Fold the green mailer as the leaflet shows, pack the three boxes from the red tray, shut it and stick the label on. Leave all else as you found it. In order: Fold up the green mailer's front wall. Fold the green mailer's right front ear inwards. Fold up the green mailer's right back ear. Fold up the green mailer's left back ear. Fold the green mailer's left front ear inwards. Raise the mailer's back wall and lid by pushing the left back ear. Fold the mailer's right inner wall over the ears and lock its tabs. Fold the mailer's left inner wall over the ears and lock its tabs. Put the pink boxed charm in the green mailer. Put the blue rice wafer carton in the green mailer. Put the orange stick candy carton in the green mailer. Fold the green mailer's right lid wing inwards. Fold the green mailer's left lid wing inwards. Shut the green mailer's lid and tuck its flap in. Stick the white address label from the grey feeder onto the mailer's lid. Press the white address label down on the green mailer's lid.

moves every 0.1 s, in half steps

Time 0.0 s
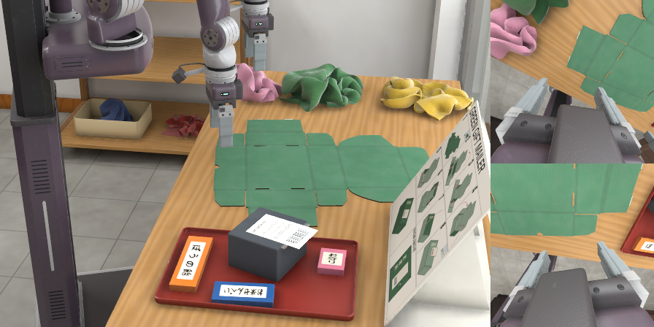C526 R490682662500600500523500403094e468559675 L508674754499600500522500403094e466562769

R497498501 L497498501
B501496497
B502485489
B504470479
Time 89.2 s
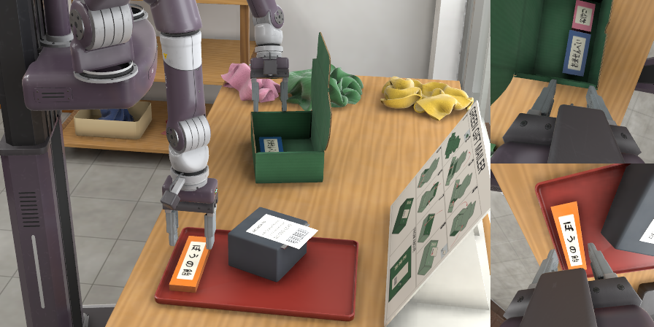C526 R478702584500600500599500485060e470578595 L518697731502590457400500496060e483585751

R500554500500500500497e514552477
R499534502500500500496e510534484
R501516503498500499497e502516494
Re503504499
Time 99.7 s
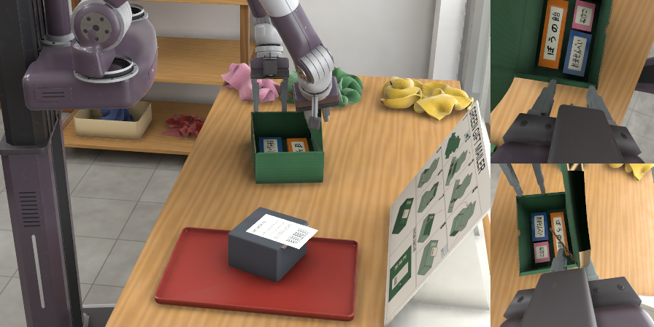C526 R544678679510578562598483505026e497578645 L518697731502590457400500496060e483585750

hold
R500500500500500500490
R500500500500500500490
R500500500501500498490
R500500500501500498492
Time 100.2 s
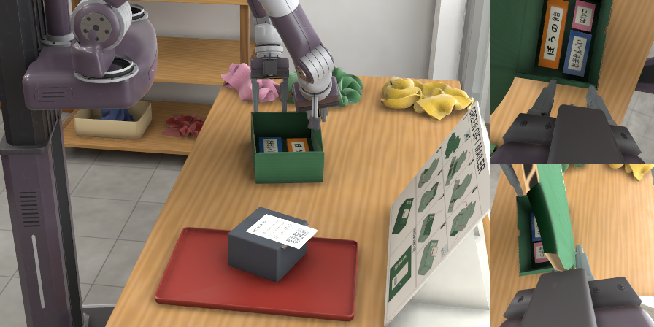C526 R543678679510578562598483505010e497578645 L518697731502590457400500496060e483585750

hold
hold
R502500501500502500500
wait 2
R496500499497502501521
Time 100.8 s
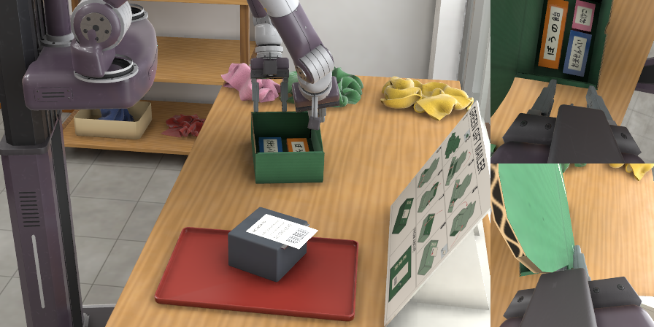C526 R543678679510578562599483505009e497578645 L518697731502590457400500496060e483585750

R491500497496502507540
R488498492497502509540
R492494480496502511530
R495482446481504513500
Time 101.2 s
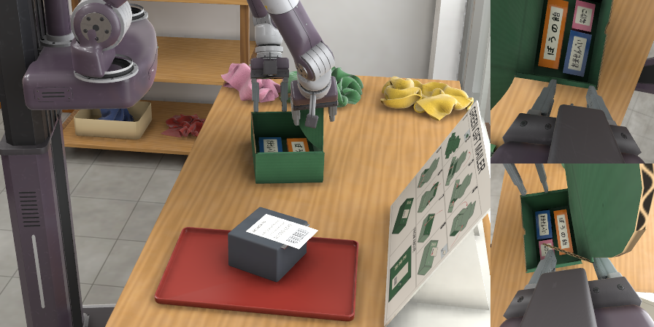C526 R542678678507580560599489504068e497577644 L518697731502590457400500496060e483585750

R492474417464506511485 L498512499502500501460
R469494430468504508500 L503484522502500501460
R441522461481500506500 L511454548504498499460
R422544488493498508500e497498497 L527440570511498491470e489472513
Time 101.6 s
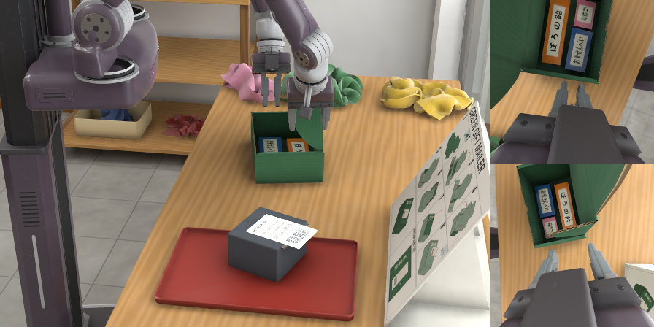C526 R536677664502590543600497502060e493570642 L519693735502590457400500496020e482582753

R411558506497498508500 L539442579518498483500e475462519
R427574522501498504500 L553448573522498478500e485462514
R454582531e510532508 L565452562522498478500e496472507
R478562522e520542515 L583458543513500486500
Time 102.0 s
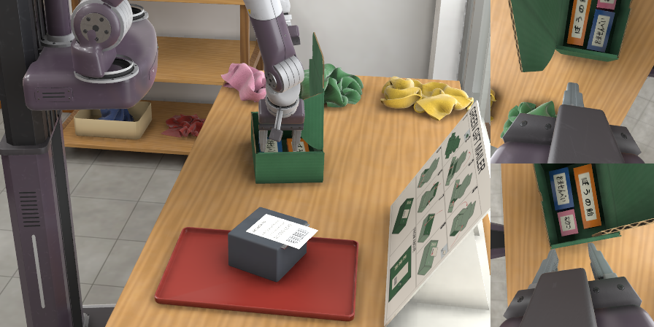C526 R521692667499591542600500503060e495577644 L530682751515594471401515496000e478574756

R492534510e513528506 L593466525506500494500
R499520504 L590474503
R499516502 L577480486
R497518501 L552486484
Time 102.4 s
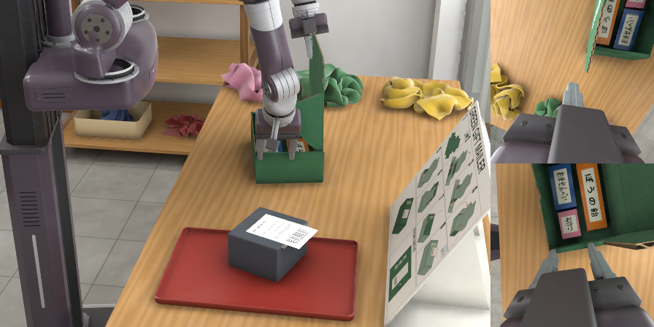C526 R520697669498590543600500504059e496580645 L549676753517595473402517497000e486578756

L529494489
L515496494
L506498496
hold
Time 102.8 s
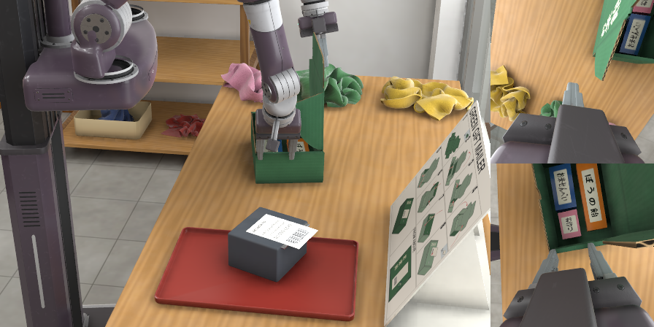C526 R520697669498590544600500504059e496580644 L553675752518595473402517496000e488580755

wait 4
L500498500
hold
hold
hold
L495496466
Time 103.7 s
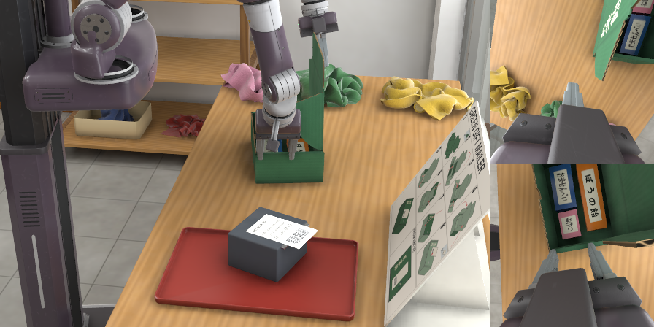C526 R520697669498590544600500504059e496580644 L553675752518595473402518496000e488580755

L487494439
L473496450
L462498481498500499513
L464500494491500501500
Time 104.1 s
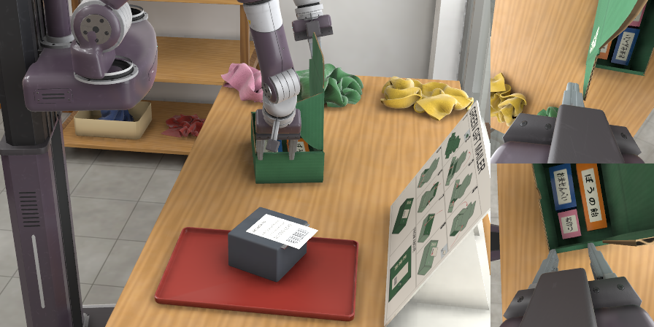C526 R520697669498590544600500504059e496580644 L548674743518595473402518496012e485576751

L472502495487502502526
L480504485483504500500
L485506476481504500519
L488510466479504499500
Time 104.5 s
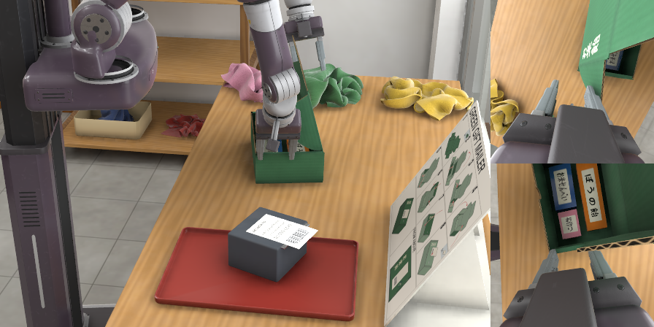C526 R520697669498590544600500504059e496580644 L543675740518591462402518496057e483576752

L491510457479504499505
L494510449478502501500
L497510448478502501500
L502512452481504500500
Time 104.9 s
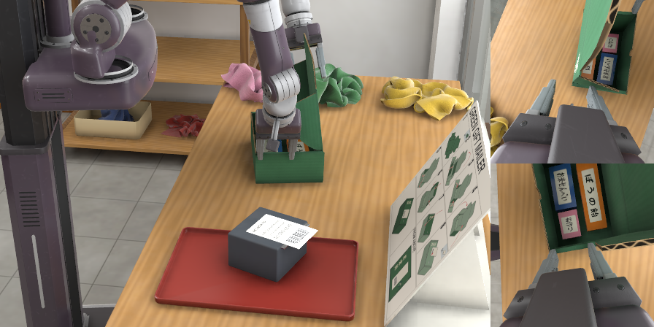C526 R520697669498590543600500504059e496580644 L542677731517584448402517496062e484580752

L504510457482504498497
L502504465486502497500
L496502473492500499483
L496502482
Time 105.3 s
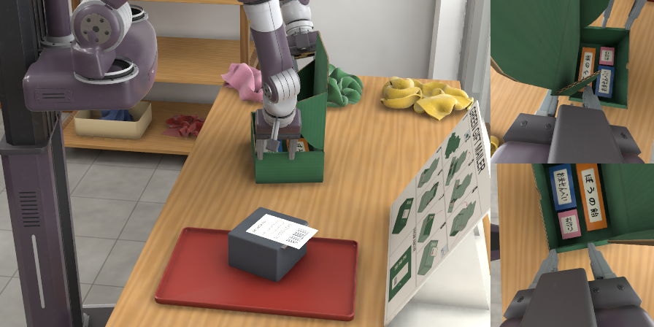C526 R520697669498590544600500504059e496580644 L542679724516578440402518496046e485584751

L496502486498500499484
L495500490
hold
L499500497
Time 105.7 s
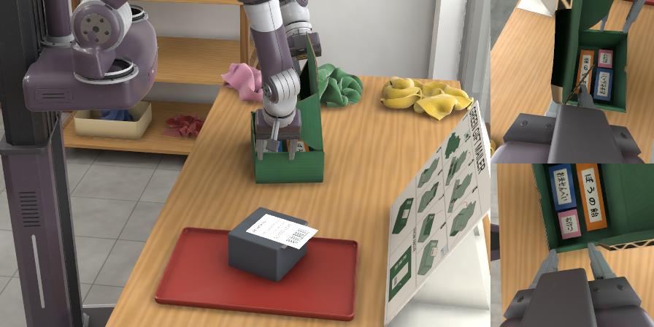C526 R520697669498590544600500504059e496580644 L541679722516578439402518496027e485583750

hold
L499500497500500500490
L499500497500500500490
L500500500500498500491
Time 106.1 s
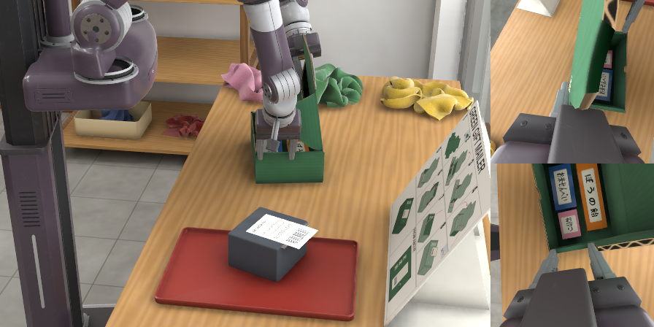C526 R520697669498590544600500504059e496580644 L540679721516577439402517496010e485583750

hold
hold
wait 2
L503500499500500500496
hold
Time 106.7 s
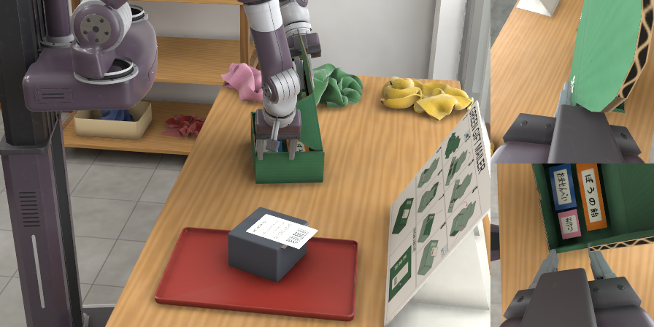C526 R520697669498590544600500504059e496581644 L540679721516577439402517496009e485584750

L503500499501498498500
hold
hold
L500500500501498503522
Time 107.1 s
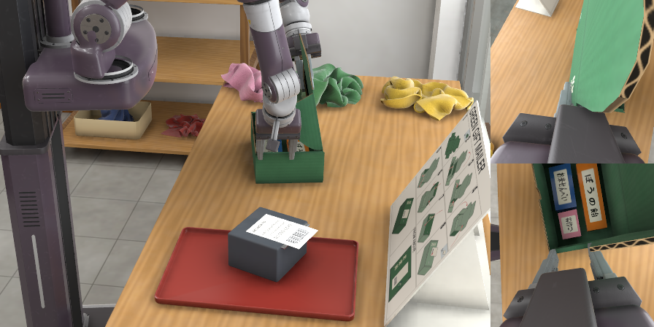C526 R520697669498590544600500504059e496581644 L540679721515578439401517496008e485584750

L496500501504498506540
L492498506503496510540
L492494516504498512528
L493480551521496513500
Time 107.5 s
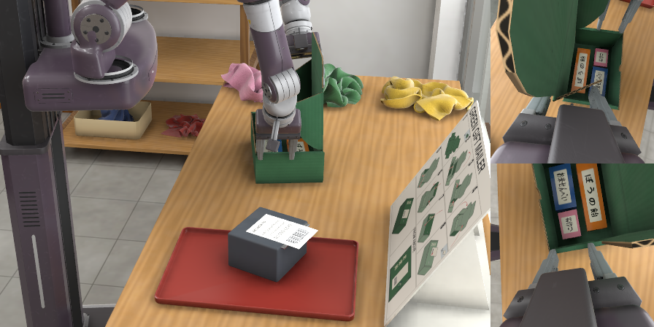C526 R520697669498590544600500504059e496581644 L539678722512579440401511495071e486583751

L497462582538494511500
L505436572545494498500
L516418539544496490500
L524418487531500489500
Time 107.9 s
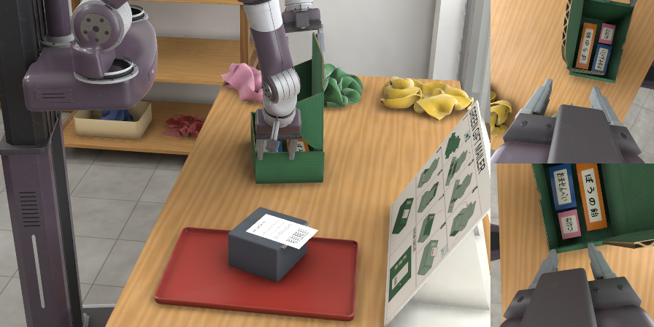C526 R520697669498590544600500504059e496581644 L540666737512593467401511494075e479569749

L526432443519500494500
L524458411510500497500
L519480395
L514496397
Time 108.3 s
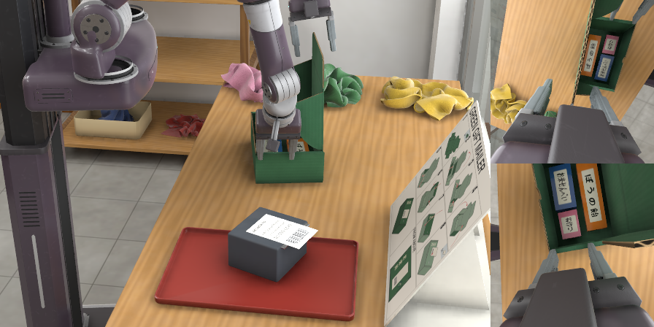C526 R520697669498590544600500504059e496580644 L545656720515596475401514495075e478564738

L510502408
L504504438
L502504465
L501502484
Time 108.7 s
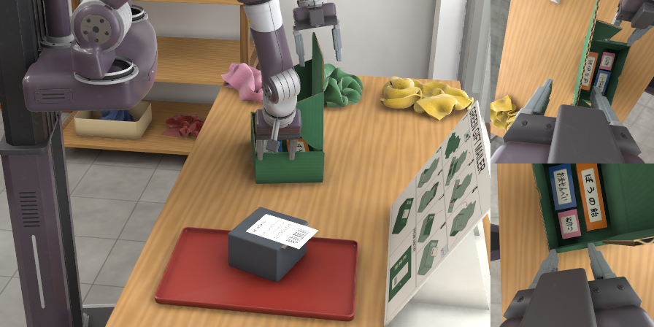C526 R520697669498590544600500504059e496580644 L546657706515596475401514495075e480566732

hold
L501500498
hold
hold
hold
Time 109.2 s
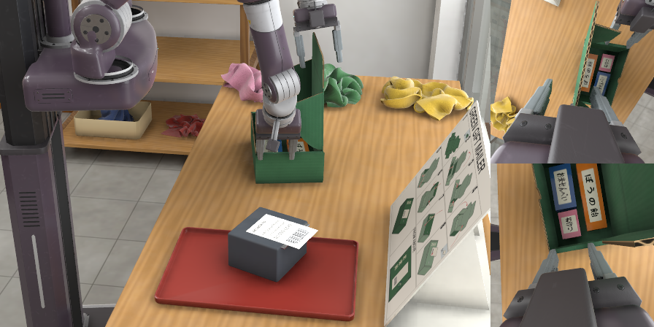C526 R520697669498590544600500504059e496580644 L546657705515596475401514495075e480566731

L529518501500500477460
L554532502500500456460
L541528503502500465460
L514518503503500480514
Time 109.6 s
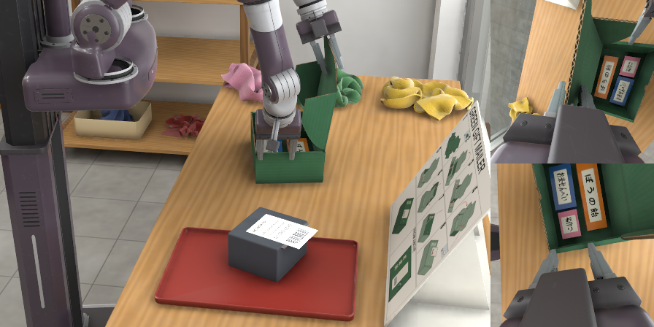C526 R520697669498590544600500504059e496581644 L554661705534591475406534495028e479568731

L489520501500500487500
L473522497499500489540
L465534498500500487540
L467544497499500485514
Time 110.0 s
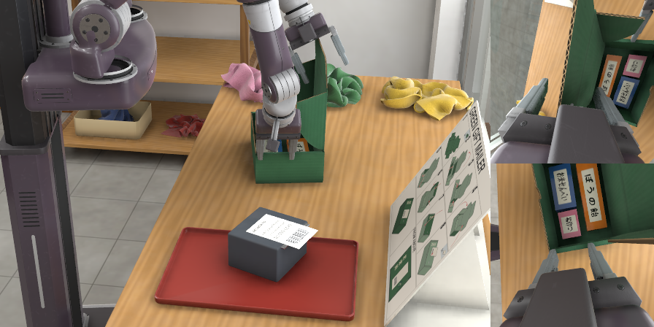C526 R520697669499590544600500504059e496581644 L549663706545586477411546496094e474567731

L478556497498500480500
L491558497497500478500
L499530497497500484500
hold
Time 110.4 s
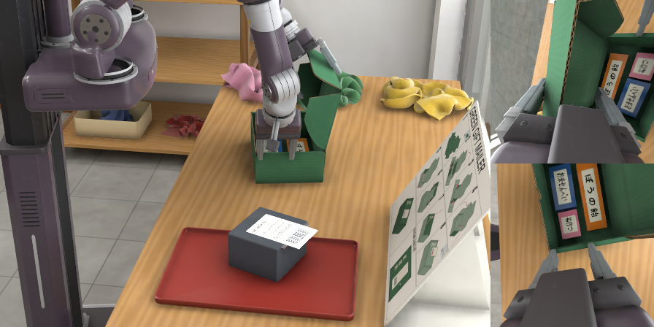C526 R520697669498590544600500504059e496581644 L547670705556580478418557496094e465577731

hold
hold
L504492499497502514500
L507476498497502528500
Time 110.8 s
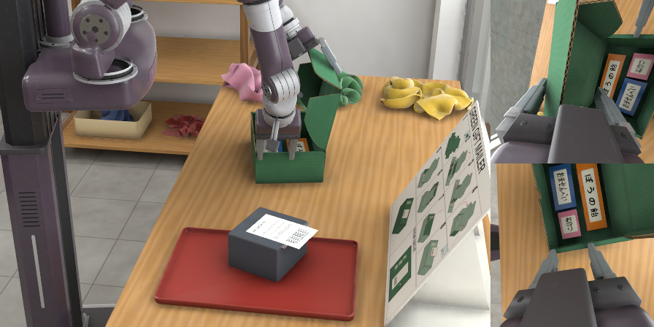C526 R520697669498590544600500504059e496581644 L547668705551583477415552496094e467575731

L494464498498500537500
L473458499498500542500
L456452500500500536500
L445450500499500527500
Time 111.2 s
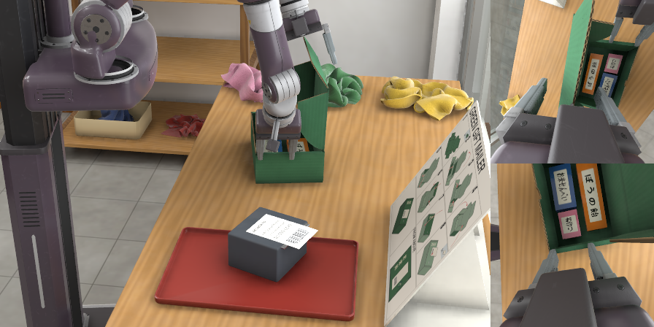C526 R520697669498590544600500504059e496580644 L540659705529593476404528495094e474561731

L439446500499500523500
L435452499499500521500
L429484497500500517500
L425518498500500513500
